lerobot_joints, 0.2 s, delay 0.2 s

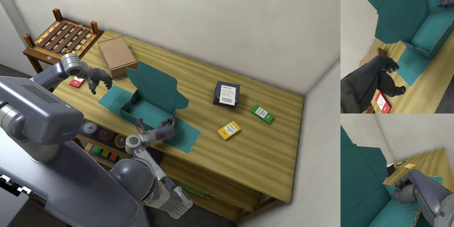R joints 54 29 -115 100 -55 -93 157, 502 -159 50, 92 8 -39, 18 -95 25, 0, tips 15 40 123, 21 54 126, 2 49 123, -12 47 122, -28 49 109. L joints 57 62 -72 112 56 -89 15, 460 201 114, -9 13 -99, -89 43 13, 56, tips 15 -11 124, 21 -83 125, 4 -83 125, -12 -83 122, -27 -86 109. Torso joints 544. Base. Camera -66 -346 1053, 50 18 -85, 43 -90 7
{"right_j1.pos": 53.8, "right_j2.pos": 28.5, "right_j3.pos": -114.7, "right_j4.pos": 99.9, "right_j5.pos": -54.9, "right_j6.pos": -93.3, "right_j7.pos": 157.4, "right_grip.pos": 0, "right_thumb_x.pos": 15.2, "right_thumb_y.pos": 40.0, "right_thumb_z.pos": 122.9, "right_index_x.pos": 21.0, "right_index_y.pos": 53.6, "right_index_z.pos": 126.4, "right_middle_x.pos": 2.1, "right_middle_y.pos": 49.0, "right_middle_z.pos": 122.6, "right_ring_x.pos": -12.5, "right_ring_y.pos": 47.3, "right_ring_z.pos": 122.0, "right_little_x.pos": -27.6, "right_little_y.pos": 49.0, "right_little_z.pos": 109.4, "left_j1.pos": 56.9, "left_j2.pos": 62.4, "left_j3.pos": -71.5, "left_j4.pos": 111.7, "left_j5.pos": 56.0, "left_j6.pos": -88.7, "left_j7.pos": 15.0, "left_grip.pos": 59, "left_thumb_x.pos": 15.3, "left_thumb_y.pos": -11.2, "left_thumb_z.pos": 124.3, "left_index_x.pos": 21.4, "left_index_y.pos": -82.5, "left_index_z.pos": 125.5, "left_middle_x.pos": 4.2, "left_middle_y.pos": -82.8, "left_middle_z.pos": 125.3, "left_ring_x.pos": -12.4, "left_ring_y.pos": -83.4, "left_ring_z.pos": 121.7, "left_little_x.pos": -27.5, "left_little_y.pos": -85.5, "left_little_z.pos": 109.2, "t1.pos": 544.0, "forward.pos": 0.0, "left.pos": 0.0, "turn_left.pos": 0.0}

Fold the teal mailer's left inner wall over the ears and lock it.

{"right_j1.pos": 53.5, "right_j2.pos": 28.4, "right_j3.pos": -114.5, "right_j4.pos": 99.4, "right_j5.pos": -55.1, "right_j6.pos": -93.3, "right_j7.pos": 157.4, "right_grip.pos": 0, "right_thumb_x.pos": 17.3, "right_thumb_y.pos": 72.0, "right_thumb_z.pos": 105.9, "right_index_x.pos": 18.3, "right_index_y.pos": 23.2, "right_index_z.pos": 109.5, "right_middle_x.pos": 5.0, "right_middle_y.pos": 39.8, "right_middle_z.pos": 117.0, "right_ring_x.pos": -12.4, "right_ring_y.pos": 47.9, "right_ring_z.pos": 121.9, "right_little_x.pos": -27.8, "right_little_y.pos": 49.7, "right_little_z.pos": 109.2, "left_j1.pos": 65.0, "left_j2.pos": 58.1, "left_j3.pos": -77.1, "left_j4.pos": 108.1, "left_j5.pos": 50.6, "left_j6.pos": -85.0, "left_j7.pos": 13.5, "left_grip.pos": 59, "left_thumb_x.pos": 14.6, "left_thumb_y.pos": -11.3, "left_thumb_z.pos": 124.4, "left_index_x.pos": 21.4, "left_index_y.pos": -82.7, "left_index_z.pos": 125.5, "left_middle_x.pos": 4.2, "left_middle_y.pos": -82.5, "left_middle_z.pos": 125.2, "left_ring_x.pos": -12.4, "left_ring_y.pos": -82.9, "left_ring_z.pos": 121.7, "left_little_x.pos": -27.2, "left_little_y.pos": -84.9, "left_little_z.pos": 109.2, "t1.pos": 543.4, "forward.pos": -0.1, "left.pos": 0.0, "turn_left.pos": 0.0}
